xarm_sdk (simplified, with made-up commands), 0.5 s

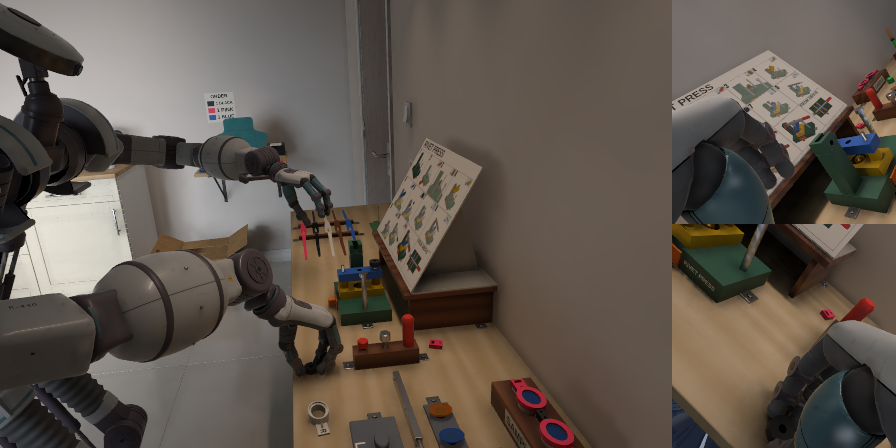R 625 -263 20, 0 0 -100, 97 26 0, 19, tips 21 35 153, 34 75 155, 9 74 154. L 670 220 177, 36 -34 -87, -64 59 -49, 54, tips 22 -21 153, 34 -95 155, 9 -95 154. Base. Camera 627 -1089 580, 7 95 -31, 99 -10 -6
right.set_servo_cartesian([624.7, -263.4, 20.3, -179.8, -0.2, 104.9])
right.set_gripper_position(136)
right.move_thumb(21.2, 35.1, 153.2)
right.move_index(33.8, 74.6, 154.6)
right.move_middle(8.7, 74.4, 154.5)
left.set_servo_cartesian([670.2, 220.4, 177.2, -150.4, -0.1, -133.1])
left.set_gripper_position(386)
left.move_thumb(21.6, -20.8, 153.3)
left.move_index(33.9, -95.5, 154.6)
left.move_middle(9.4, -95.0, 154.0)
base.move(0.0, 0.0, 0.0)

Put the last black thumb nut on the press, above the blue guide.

right.set_servo_cartesian([636.4, -232.4, 69.4, -179.8, -0.2, 105.4])
right.set_gripper_position(27)
right.move_thumb(22.0, 47.1, 150.8)
right.move_index(32.8, 67.6, 152.6)
right.move_middle(8.3, 69.9, 153.0)
left.set_servo_cartesian([670.7, 220.4, 177.0, -150.4, -0.1, -133.1])
left.set_gripper_position(384)
left.move_thumb(21.7, -20.8, 153.4)
left.move_index(33.8, -95.9, 154.6)
